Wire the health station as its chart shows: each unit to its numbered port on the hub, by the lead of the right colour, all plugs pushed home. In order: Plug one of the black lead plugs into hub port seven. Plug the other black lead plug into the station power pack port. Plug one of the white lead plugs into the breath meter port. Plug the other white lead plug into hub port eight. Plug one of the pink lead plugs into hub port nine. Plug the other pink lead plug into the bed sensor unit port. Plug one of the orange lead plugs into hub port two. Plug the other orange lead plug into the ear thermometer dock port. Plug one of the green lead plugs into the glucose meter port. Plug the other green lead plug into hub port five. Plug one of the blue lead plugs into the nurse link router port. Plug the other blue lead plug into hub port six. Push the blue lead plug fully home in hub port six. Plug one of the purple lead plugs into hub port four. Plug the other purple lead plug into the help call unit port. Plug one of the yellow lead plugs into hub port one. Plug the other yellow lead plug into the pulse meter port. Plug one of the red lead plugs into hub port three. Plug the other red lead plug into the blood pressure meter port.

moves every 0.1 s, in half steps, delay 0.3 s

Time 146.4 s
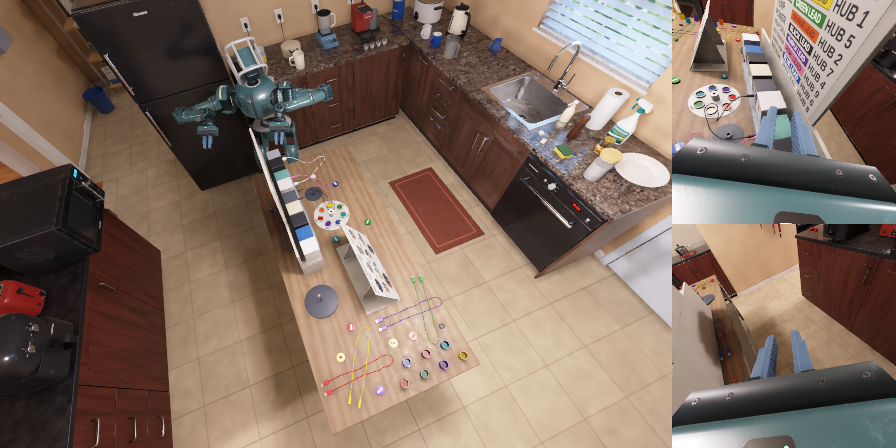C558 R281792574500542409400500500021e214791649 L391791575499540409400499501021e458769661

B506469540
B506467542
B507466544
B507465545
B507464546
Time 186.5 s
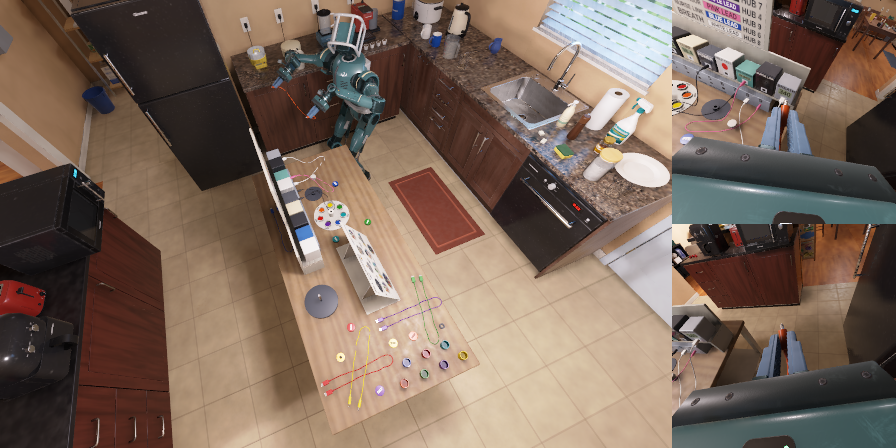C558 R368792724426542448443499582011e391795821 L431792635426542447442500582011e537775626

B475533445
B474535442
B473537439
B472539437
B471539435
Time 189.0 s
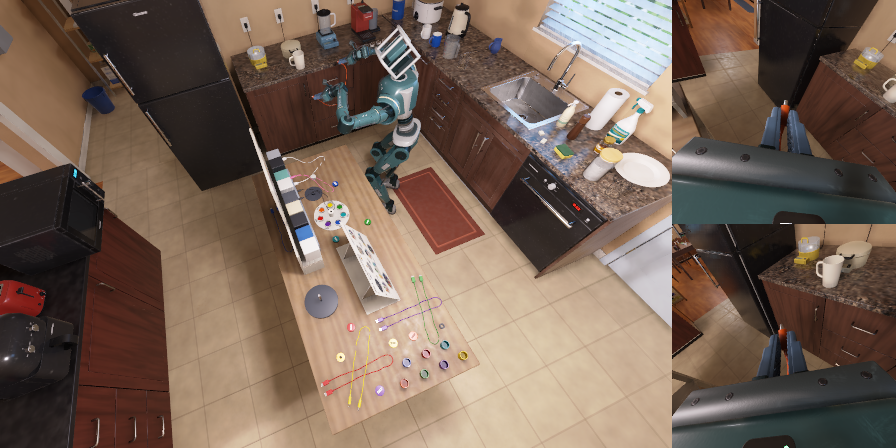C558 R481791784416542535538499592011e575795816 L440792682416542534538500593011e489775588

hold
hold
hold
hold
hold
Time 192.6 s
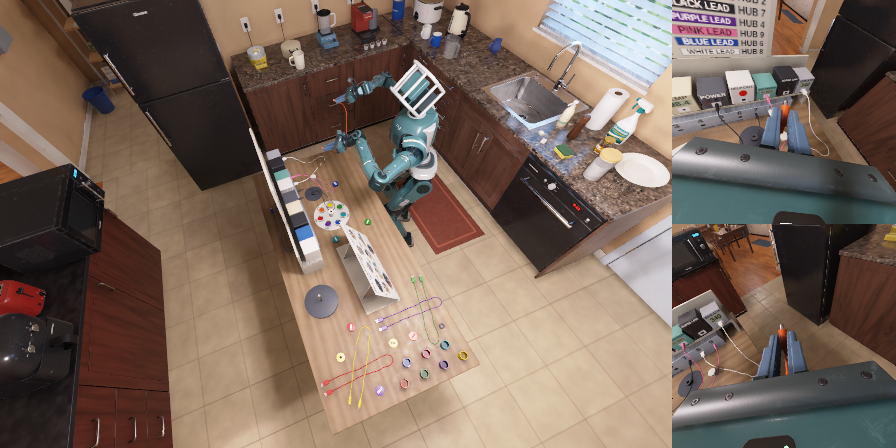C558 R475792664410542513514499599011e558795717 L460792555410542512513500599011e533775475

B489525511
B490522510
B491519509
B492516508
B494513506
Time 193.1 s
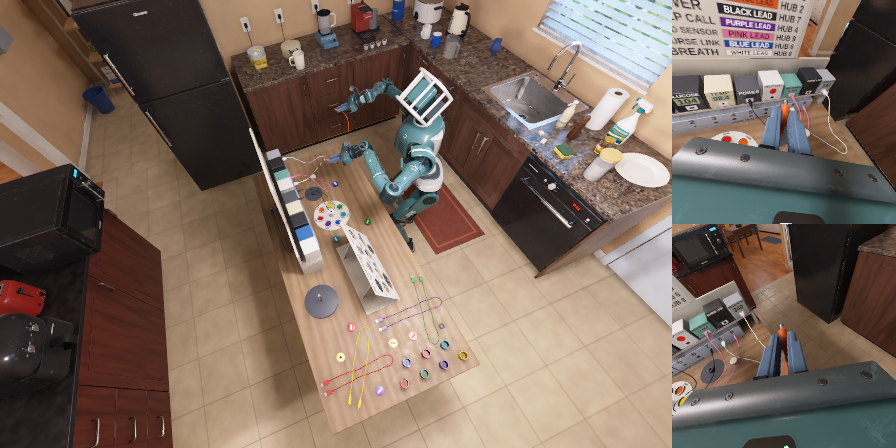C558 R477791642410542509509499600011e557795700 L467792533410542508508500600011e543775457

B495510505
B496507504
B498504502
hold
hold
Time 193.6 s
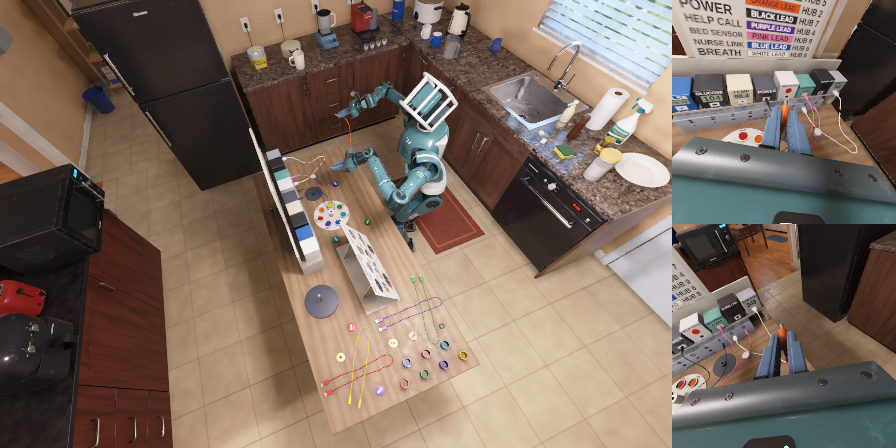C558 R478792631410542506507499600011e557795692 L471792521409542505506500600011e549775448

hold
hold
hold
hold
R501494483498496501500 L501504495501498497500
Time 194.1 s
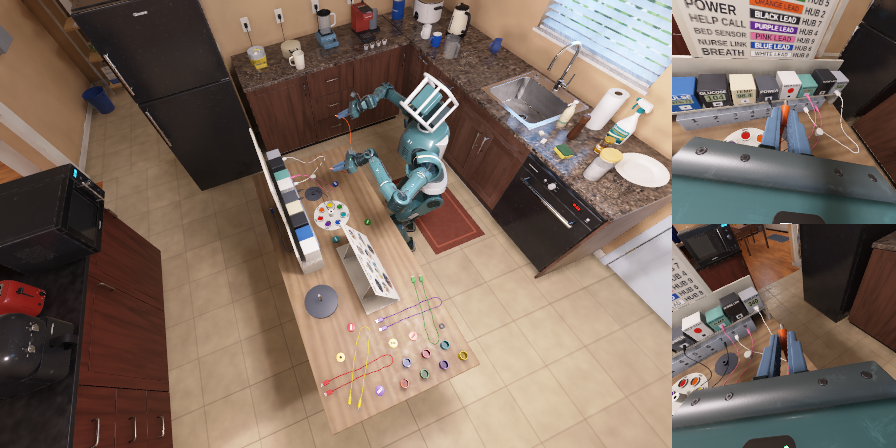C558 R478792630410542506506499600011e557795691 L472792521409542505506500600011e549775448

R501488460499492503500 L503508486500496496500
R499478426500486504500 L506516475499492491500
R500470400499480505500 L508524467500488488500
R501464382500476507500e435480443 L510528463501486486500
R503462377500474507500e435476434 L511528461500484484500
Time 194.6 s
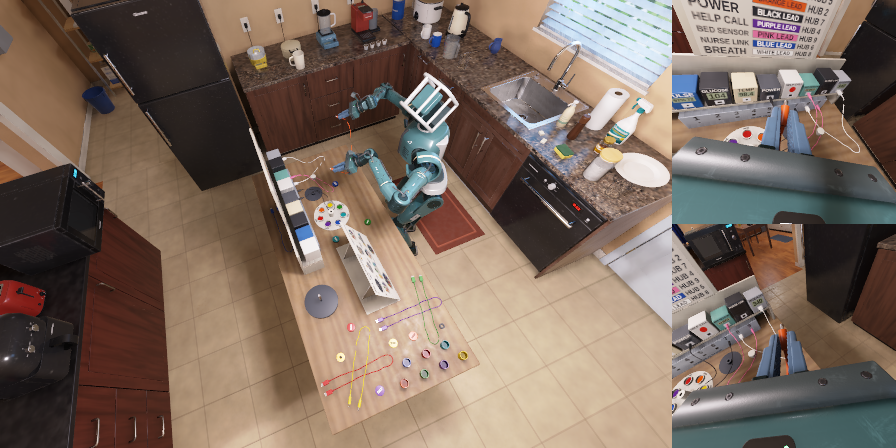C558 R479790624409541502502500600011e551794688 L472793519410544503503500600011e550776447

R504460376498474508500e440476431 L511526461501484486500
R504462376498474508500 L511528461502486485500
R504462376498474508500 L511528461502486485500
R503462377497476507500 L511526461502486485500
R504462376497474507500e461478421 L512528462502484485500
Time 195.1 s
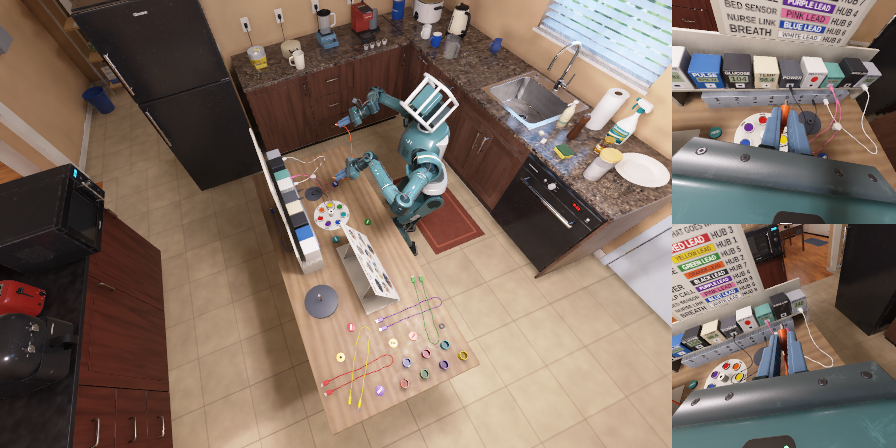C558 R480780591408535481479500598011e534788669 L475800508418556491490500599011e553778445

R505462378497474507500e469476423 L512528462502484485500
R505462378497474507500e475476420 L512528462502486485500
R504464379497474507500e480482421 L511530461503486486500
R504466387495476508500e486484427 L503534463504486488500
R505468396495478508500 L497540464504488488500
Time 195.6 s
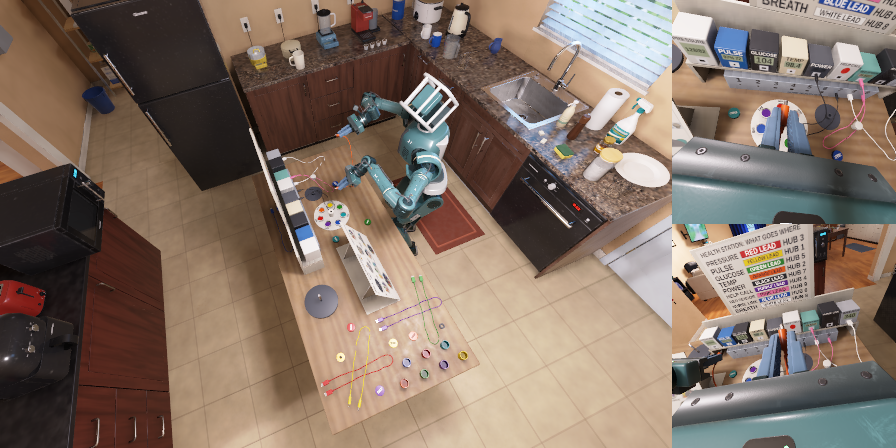C558 R481769557414529458457500590011e524782646 L479808498429568482476500597011e556780443

R505472413496482505500 L485548464504490491500
R504476425498484504500 L474558464501492495500
R502480442498488504500 L462568465501494497500
R500486458497490502500 L453576468e489512505
R500490469 L442586470500498500500
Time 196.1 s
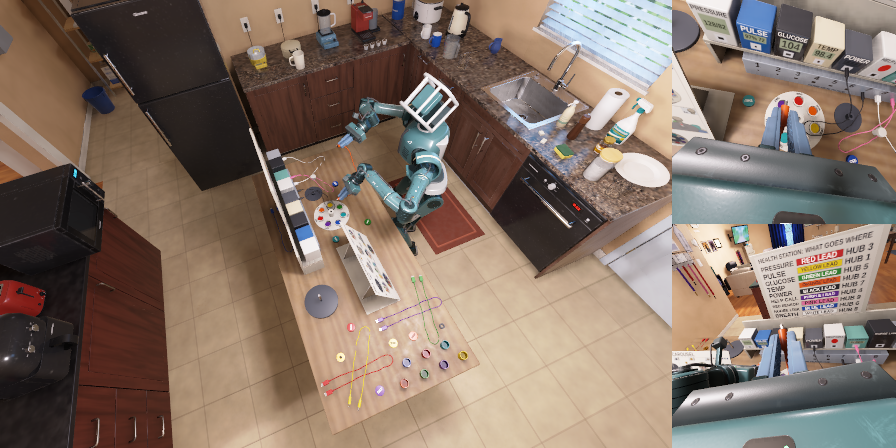C558 R483761528423524441439500580011e521778628 L477819487439576477465500594011e558784441

R501494478498496501500 L432590469499498503500
R501494483499496503500 L429594468498500504500
R501494486499496503500 L430592470498502504500
R499494487 L434588472
R500496488500498500500 L438584475500500504500e458526530
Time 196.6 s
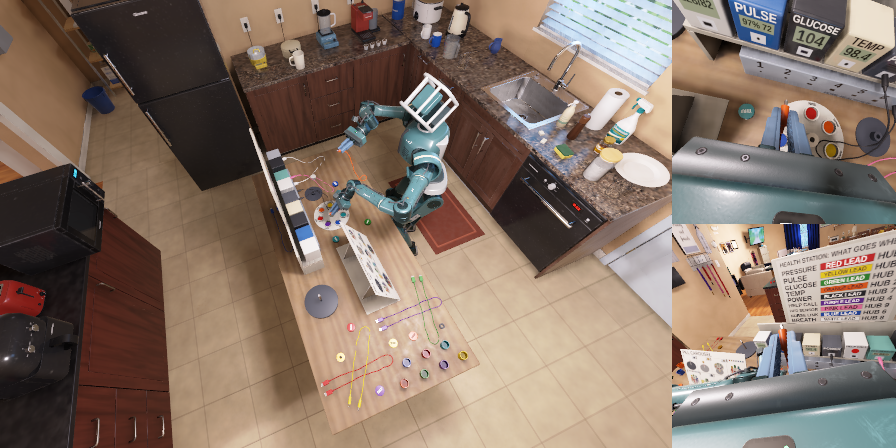C558 R483757518427521435434500575011e522778622 L462843478440576475462500592011e551789445

R502498492 L455560483e468514524
R501498497500498500500e501494502 L474532492499502503500e482510516
L489512497
hold
hold
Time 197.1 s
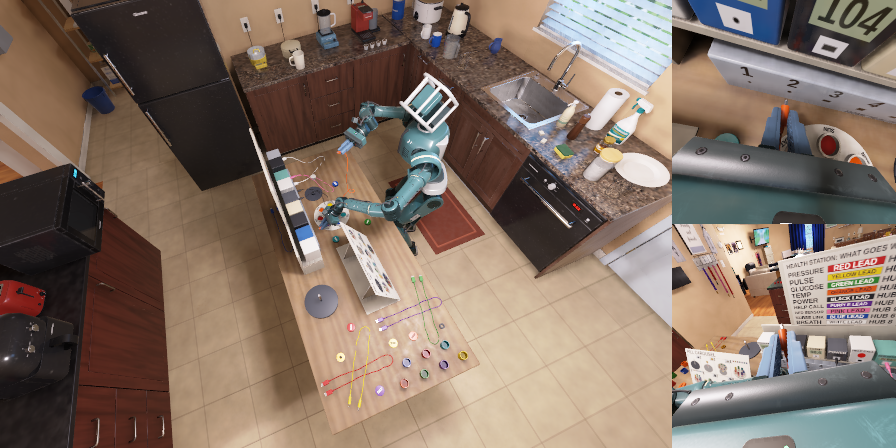C558 R483757515428521434432500574011e522777620 L447864471438575475462500592011e541795451

R500502500 L500498500
hold
hold
hold
hold
L496508500
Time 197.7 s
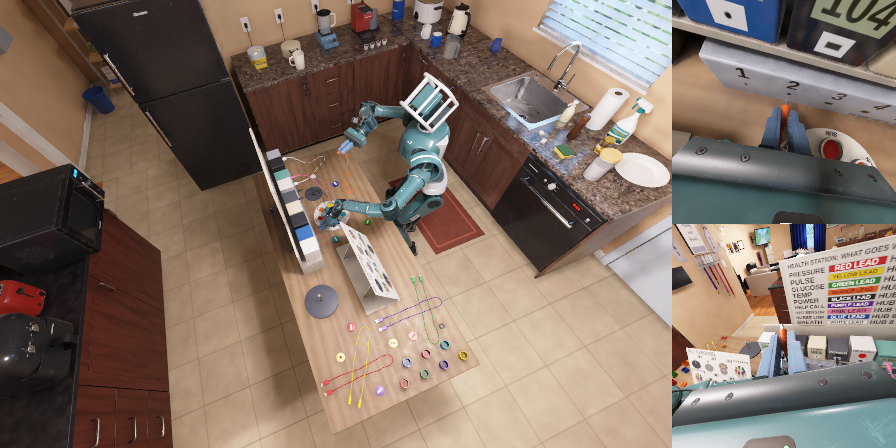C558 R483756515428521433432500573011e522777620 L446865471438574475463500593011e541795451

L492514502
L492518502
L491516501
L487510498
L486502497
L488500496
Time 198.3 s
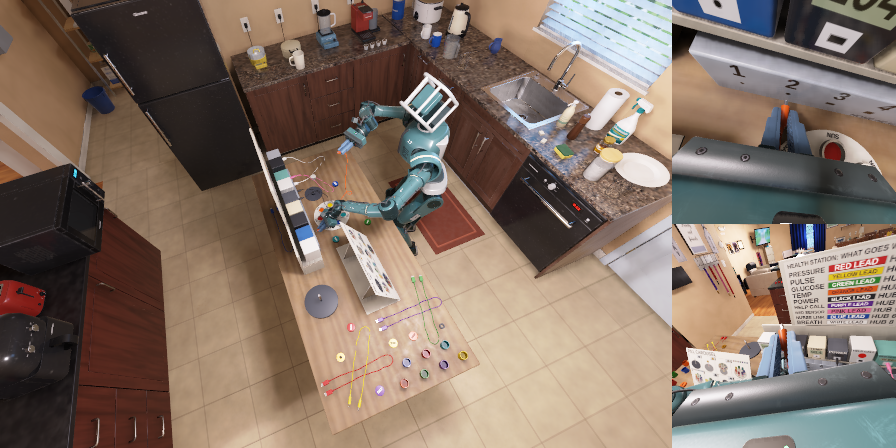C558 R483756515428521433432500573011e522777620 L444868471438574475463500593011e539797453

L489500497
L488500496
L488500496
L487500494
L484500493
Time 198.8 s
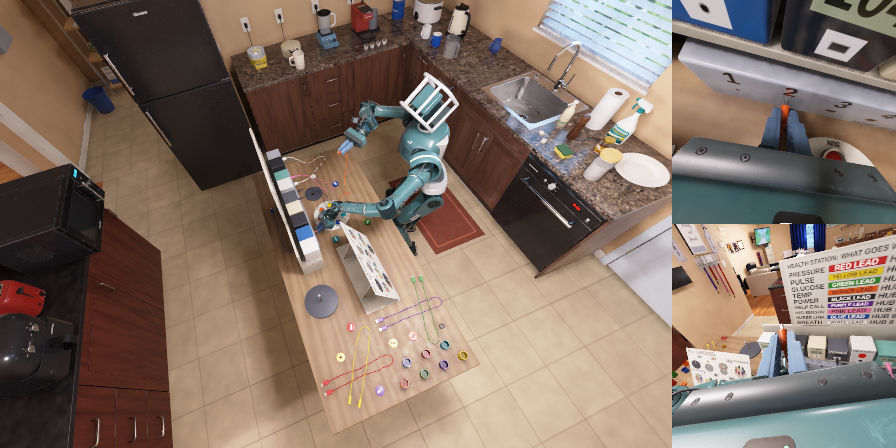C558 R483756515428521433432500573011e522777620 L441869470438575475462500593011e537797455

L481500493
L481500493
hold
hold
hold
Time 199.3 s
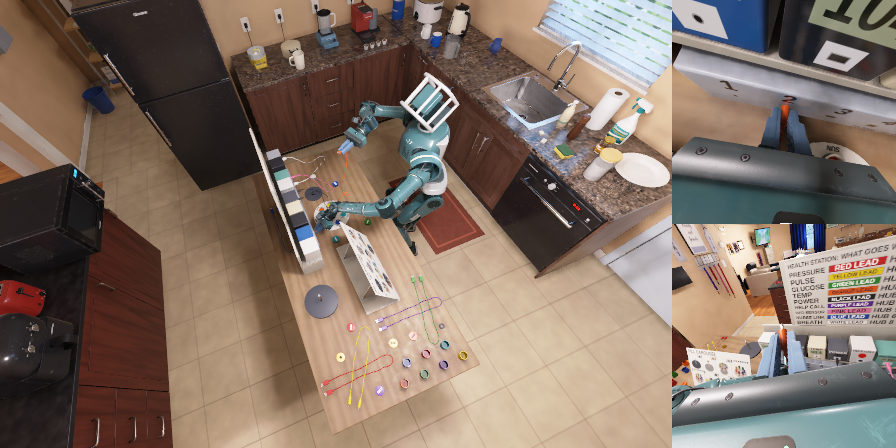C558 R484756515428520433432500573011e522777620 L439869469439575475463500593011e536798456

L492498495
L499498498499500503515
L500498500499500503510
hold
hold
L502498499
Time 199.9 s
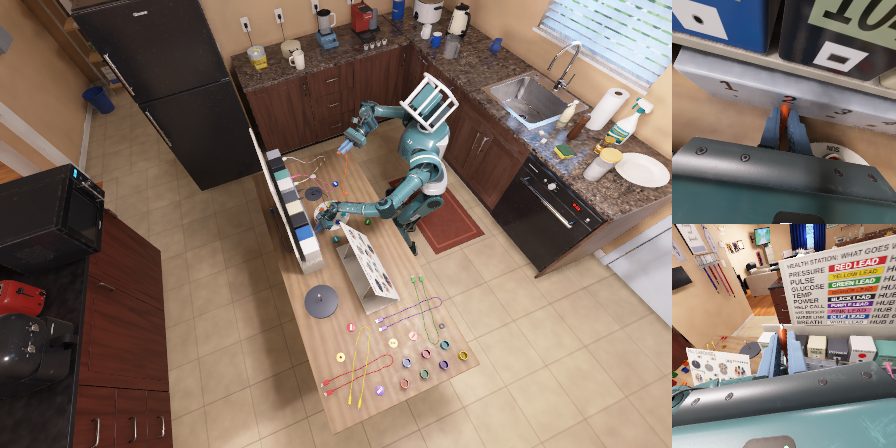C558 R483757515428521433432500573011e522777620 L439868469438575475463500593021e536798455

L507492503
L515480505
R501500502 L528460504499500505500
L542442500494500513500
R503502505 L557428489489498525500e563482450
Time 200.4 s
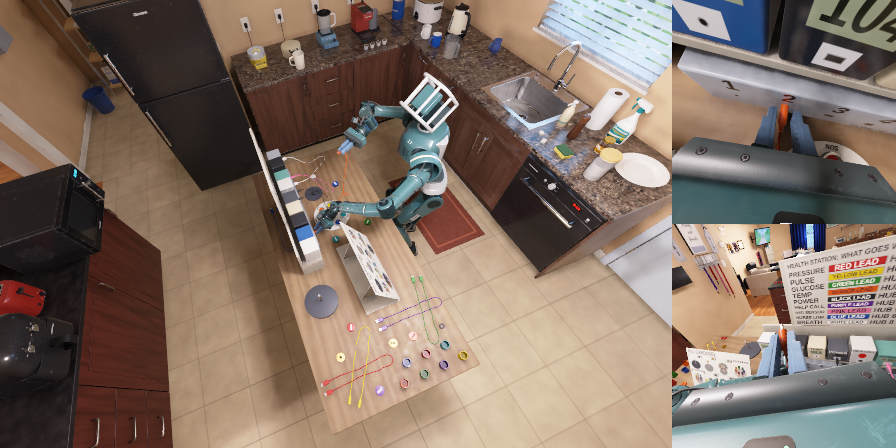C558 R483756515428521433432500573011e522777620 L441866470438574475463500593021e538797454

R502504508 L567418480485500537500e582486446
R503506510 L571412478483502541500
R505506511 L570408481484502540500
R503508517 L561404493489506535500
R505510520 L549404508491512527500
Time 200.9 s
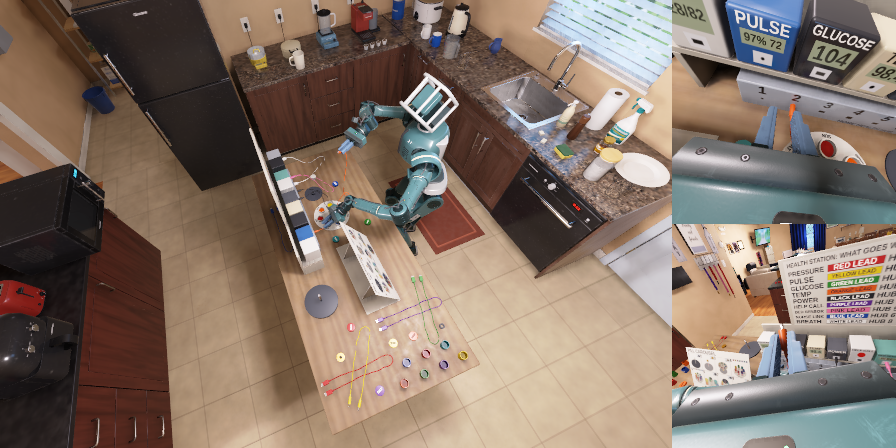C558 R484757517428521433432500573011e522778622 L457846467421552468463500593021e557793441

R507512524499500498500 L534400521493518516500
R509514527 L523400535497524507500
R510516532 L512398551502528499500
R509518534 L503398559502532492500
R509518534 L500402561501532490500
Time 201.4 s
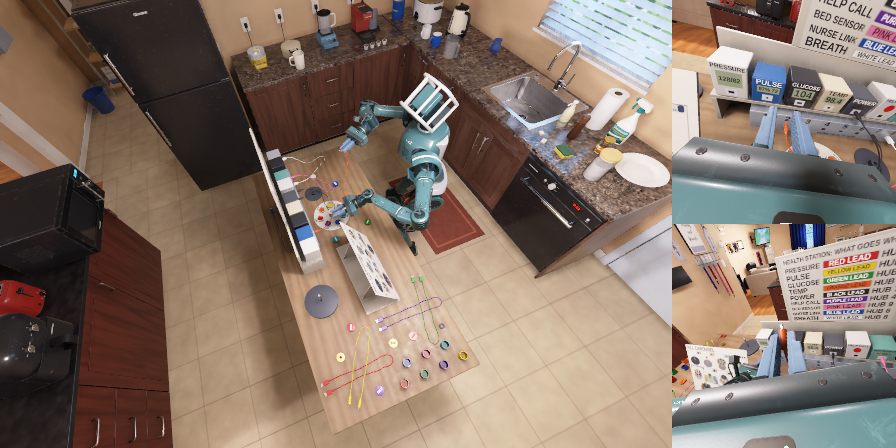C558 R486760522428521433432501573011e521781628 L469818470408532477476500597021e577793434

R509516530 L500406558501530490500
R506512522 L503432543500522493500
R504508514 L502458527500514496500
Re502496511 L500482512
L499496503500502500500
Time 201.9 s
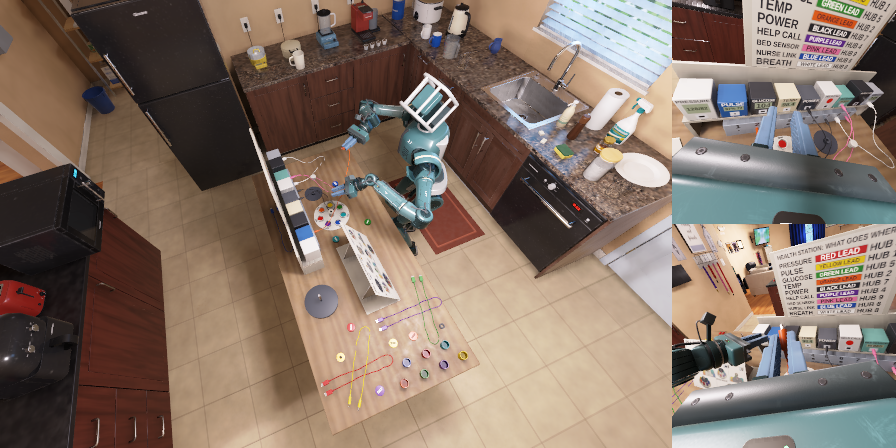C558 R488765531428521433432500573011e521785636 L470793486408540503503500600021e575790435

R500500500
L499502498
hold
B500500501
B500503508
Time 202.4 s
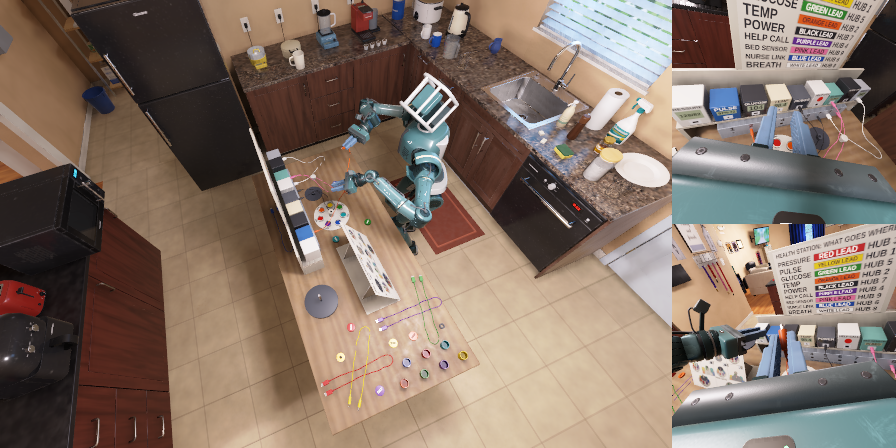C558 R488765532428521433432500573011e521784637 L470791487409541505506500600021e574789435

B498508520
B497514535
L502500496 B496518548
B495522559
B494525565
B493527570
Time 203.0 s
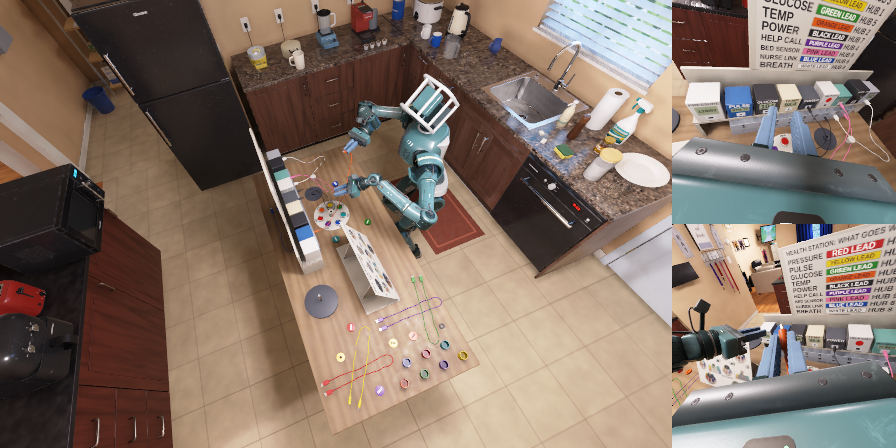C558 R492765518434521428426501568011e516784623 L478791472409541498498500600021e588789427

B493527571
B493526570
B494524563
B495521555
B497517544
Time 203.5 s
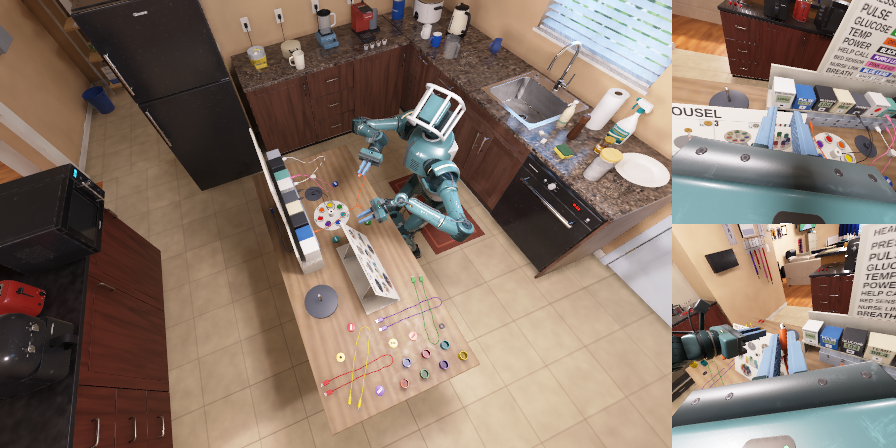C558 R512765476455521413411500546011e508784582 L510791428412541475472500596021e630789413

B498512532
B498506518
hold
hold
hold
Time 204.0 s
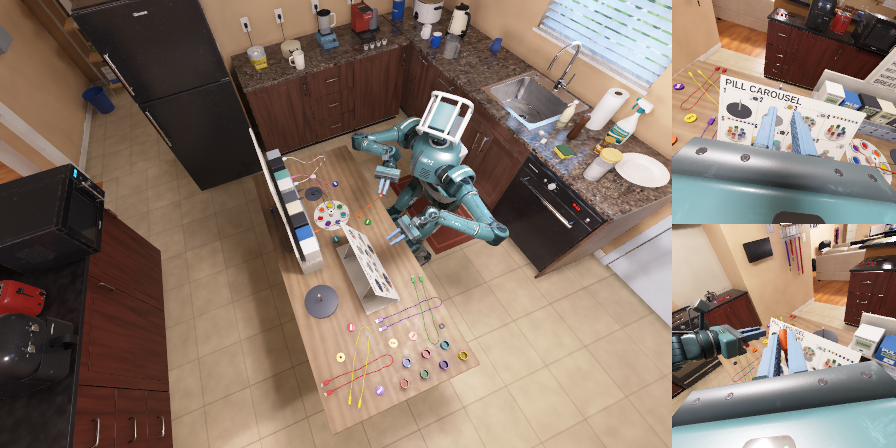C558 R532765451470521407405500530011e509784559 L538791403418541460456500590021e654789410

hold
hold
hold
hold
hold
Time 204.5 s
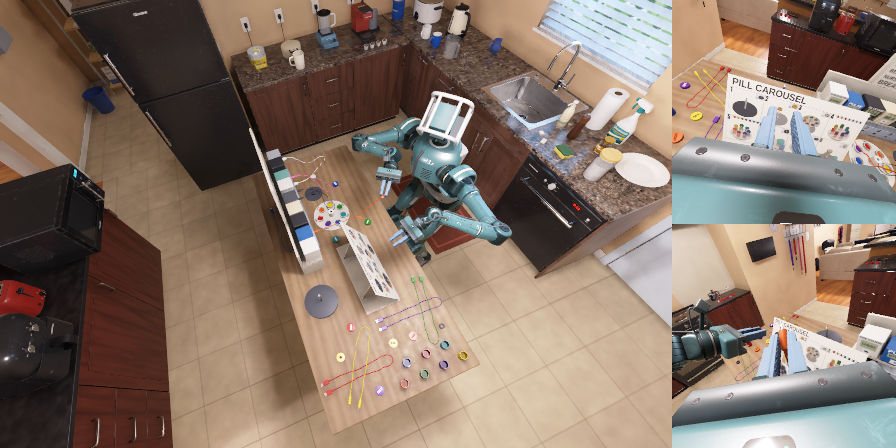C558 R532765451471521407405500530011e509784559 L538791404418541459456500590021e654789410

hold
hold
hold
R482498509500504500500
R460496519503510501500
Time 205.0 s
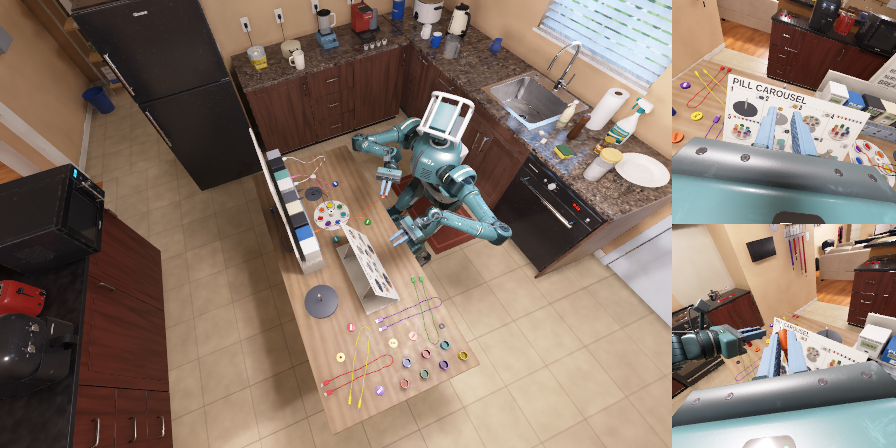C558 R532765451471521407405500530011e509784559 L539791404418541459456500590021e654789410

R429494534503518501500
R400490547502526499500
R385490553503530498500
R381488558503532498500e491488550
R381488558503532498500
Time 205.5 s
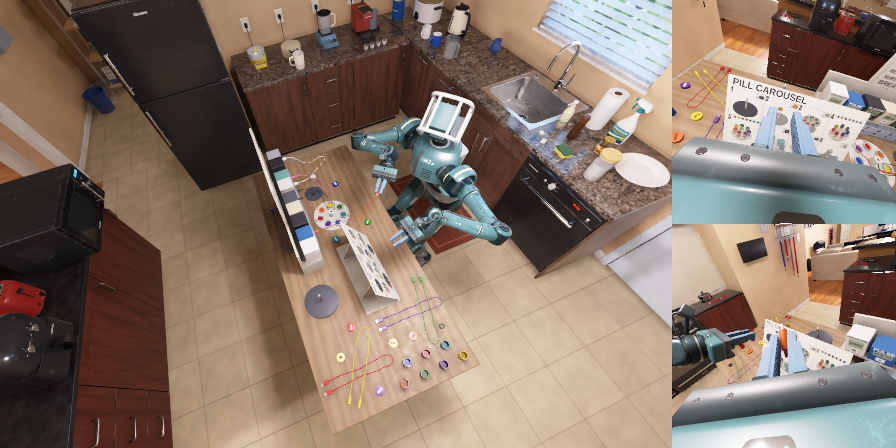C558 R520764457461522410408500540011e506784566 L539791403418541459456500590021e654789410

R381488558503532498500
R381488558503532498500
R382488560503532498500
R382488560502532496500e500486523
R384490559502532496500
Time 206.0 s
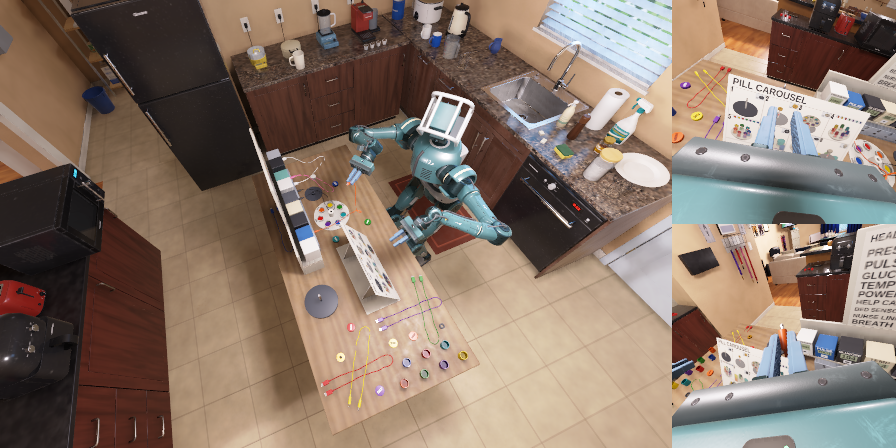C558 R487761472437526427424500565011e504782578 L539791404418541459456500590021e654789410

R388494558503532498500
R395500554503528498500
R409516546503524493500
R422536541504522491500
R439558530505518490500e498510497
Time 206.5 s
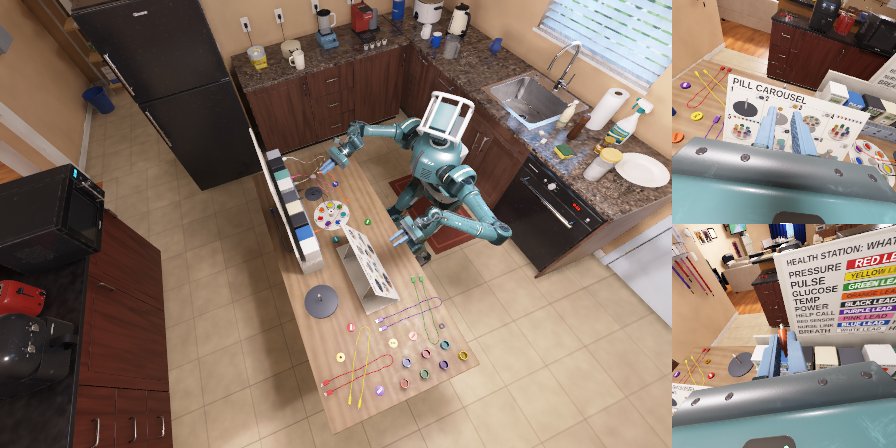C558 R454758489419530449447500585011e505780581 L539791404418541459456500590021e654789410

R454576521506512487500e498518504
R470596511507508484500e496530500
R484614505507504481500e495538499
R493626500509502480500
R497628499508500479500
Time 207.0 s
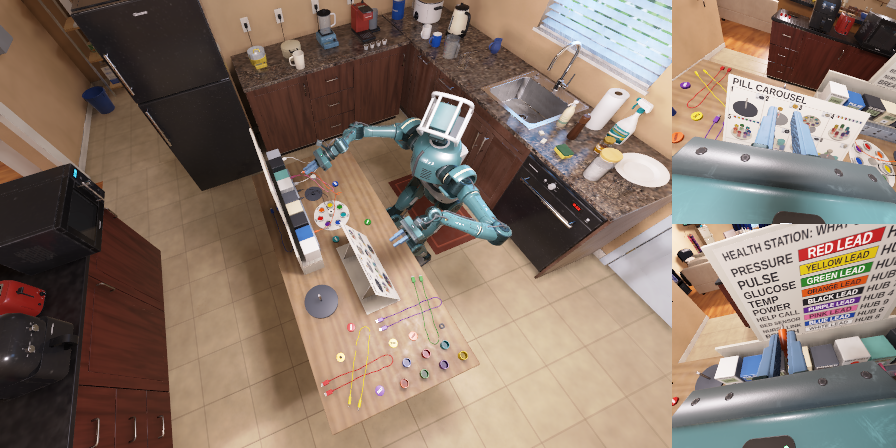C558 R436773497416541465461500592011e504785581 L539791404418541459456500590021e654789410

R499630498508500479500
R498630497508500479500
R498628497508498479500e503538489
R499628498508500479500e504538484
R497624499509500480500e507538481
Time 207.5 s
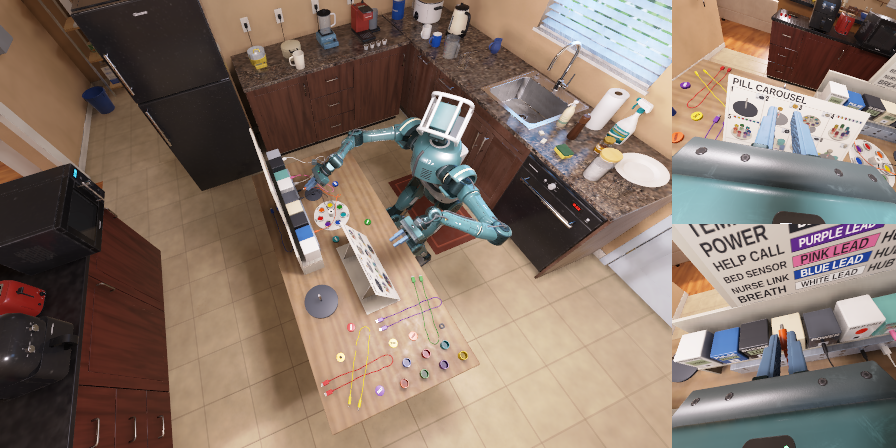C558 R434809497425559470463500593011e504798580 L539791404418541459456500590021e654789410

R496614498507500481500
R492578495
R490542495501500497500
R493516497
hold
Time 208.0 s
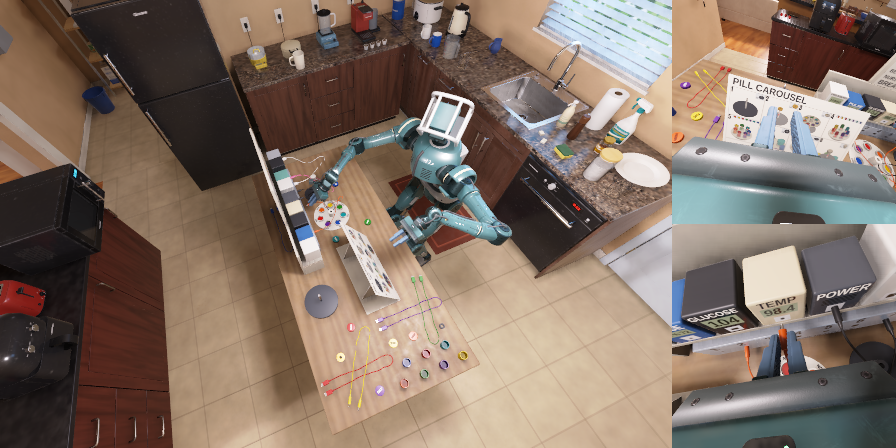C558 R433842496438574475463500593011e506808574 L539791403418541459456500590021e654789410

hold
R499498503
hold
R496500500
R489502497
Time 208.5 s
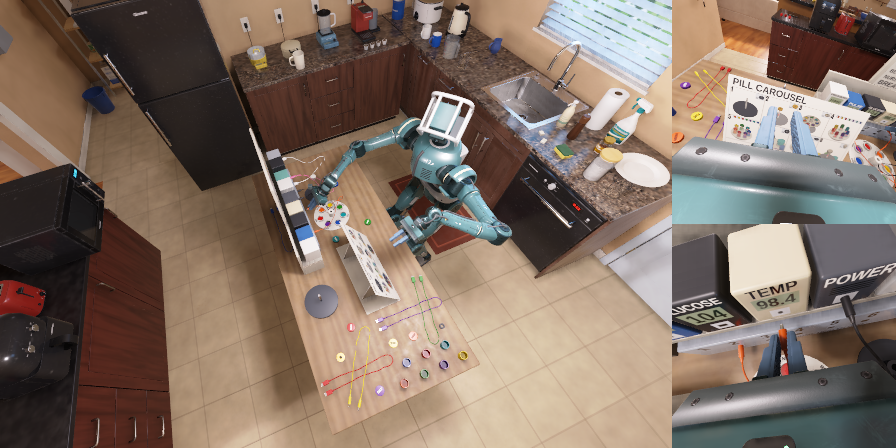C558 R432845495438574475463500593011e506809573 L539791404418541459456500590021e654789410

R485502495
R484500493
R484498493
R488500496
R490500495
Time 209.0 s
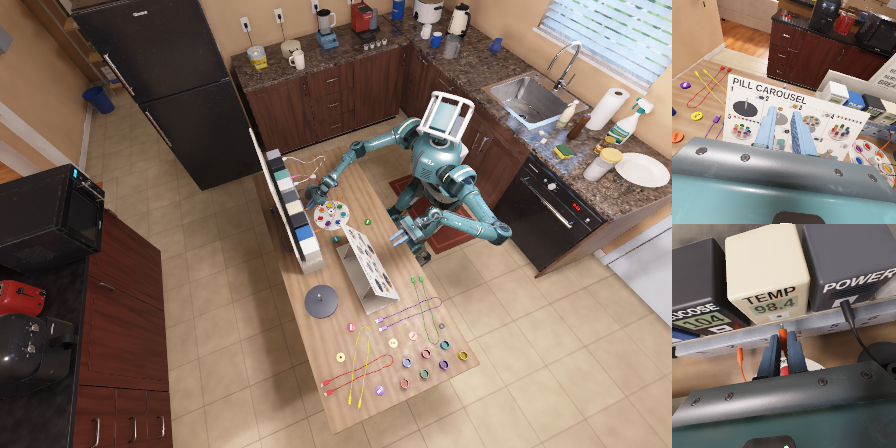C558 R429846495438574475463500593011e506808570 L539791404418541459456500590021e654789410

R490500495
R486498497
R485498495
R484498496
R481498495
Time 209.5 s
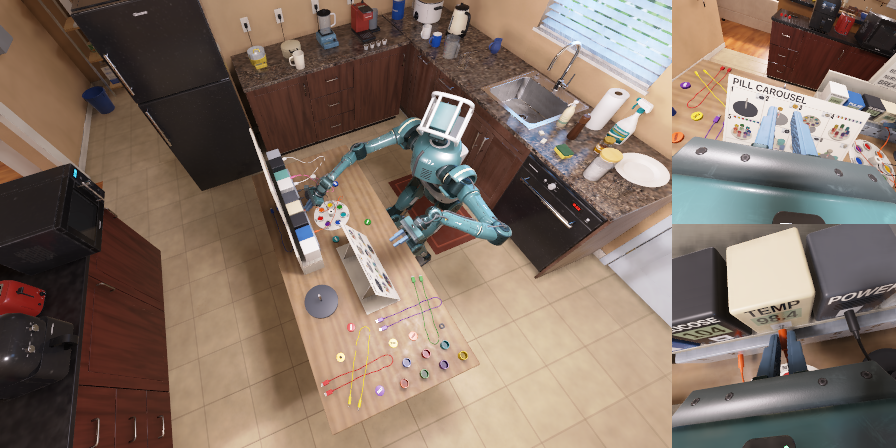C558 R427846494438575475463500593011e507807566 L539791404418541459456500590021e654789410

R484498496
hold
hold
R492498498
R497498502498500504515
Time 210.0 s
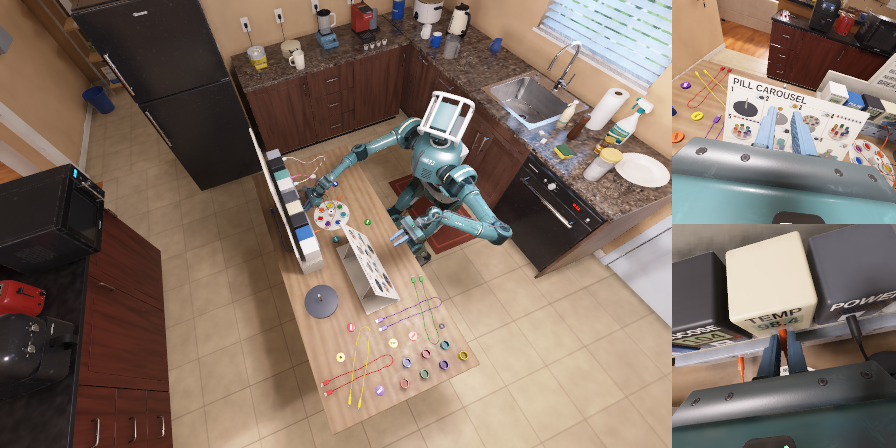C558 R425846493439576476463500593011e508806562 L539791404418540459456500590021e654789410

R498498501499500503510
hold
hold
R501498502
R507490503
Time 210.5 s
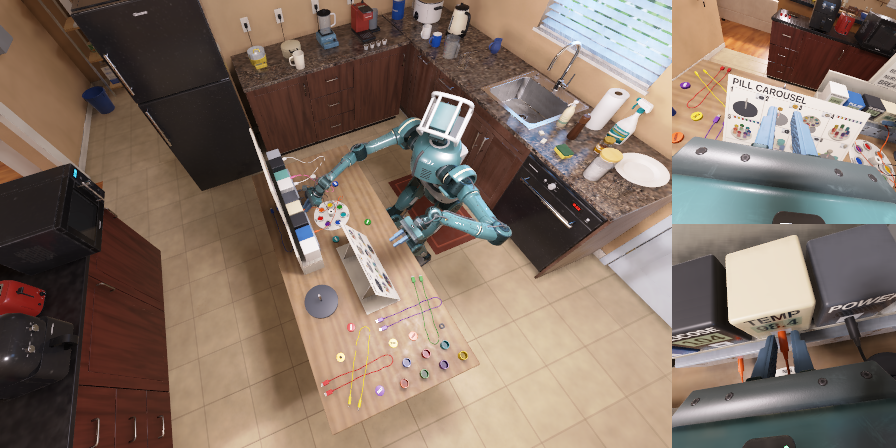C558 R425846493438575475463500593021e508806564 L538791404418541459456500590021e654789410

R513478506
R520456509499500503500
R522432510497500507500e488478545
R519406507494500513500e488466545
R513386506493500519500
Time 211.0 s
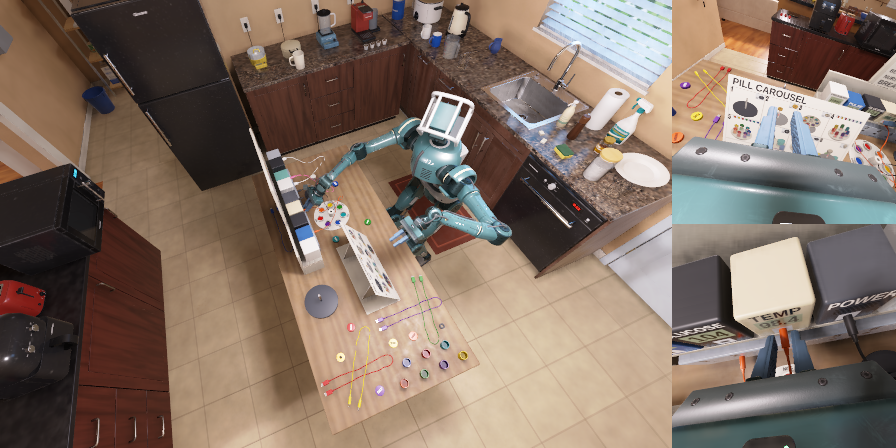C558 R427842494438574475463500593021e506806569 L539791403418541459456500590021e654789410

R510378505493500519500
R508374505492500521500
R507374503492500521500
R507376503492500521500e500456516
R508372505490500522500e500452512
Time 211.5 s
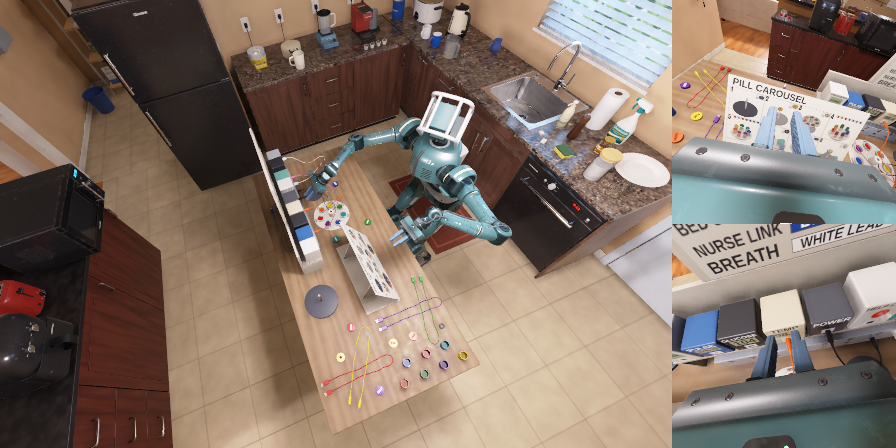C558 R431813496428562471463500593021e504796578 L539791404418541459456500590021e654789410

R509374506492500521500e502456508
R515390510494498520500e503464512 L499500505
R521406515493498519500e501470518 L495500510
R529432525494498513500 L490500518
R538458531496498509500 L487500524
